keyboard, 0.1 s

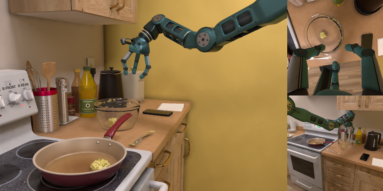R -42 122 1171, -23 97 11, 84 14 52, 62, tips 0 -39 152, 34 20 153, -34 20 153. Camera 355, 0 19 98, 100 0 0

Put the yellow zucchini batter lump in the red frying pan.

> a18 r10 s8 e3 j1
